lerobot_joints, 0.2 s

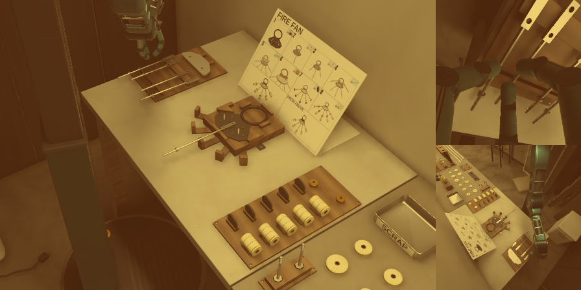R joints -74 31 50 23 -56 135, 195 478 76, 4 -12 -99, 33 -94 13, 21, tips 0 -19 152, 16 9 153, -16 9 153. Torso joints 811. Base. Camera -40 -1200 1324, 20 67 -71, 96 -27 1
{"j1.pos": -73.6, "j2.pos": 30.8, "j3.pos": 50.1, "j4.pos": 22.7, "j5.pos": -55.5, "j6.pos": 135.5, "grip.pos": 14, "thumb_x.pos": 0.0, "thumb_y.pos": -18.8, "thumb_z.pos": 152.4, "index_x.pos": 16.0, "index_y.pos": 9.2, "index_z.pos": 152.6, "middle_x.pos": -16.2, "middle_y.pos": 9.4, "middle_z.pos": 152.7, "t1.pos": 811.1, "forward.pos": 0.0, "left.pos": 0.0, "turn_left.pos": 0.0}

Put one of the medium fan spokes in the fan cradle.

{"j1.pos": -73.5, "j2.pos": 30.7, "j3.pos": 50.2, "j4.pos": 22.8, "j5.pos": -55.4, "j6.pos": 135.3, "grip.pos": 14, "thumb_x.pos": 0.0, "thumb_y.pos": -18.6, "thumb_z.pos": 153.0, "index_x.pos": 16.3, "index_y.pos": 9.3, "index_z.pos": 152.7, "middle_x.pos": -16.4, "middle_y.pos": 9.7, "middle_z.pos": 152.8, "t1.pos": 811.1, "forward.pos": 0.0, "left.pos": 0.0, "turn_left.pos": 0.0}
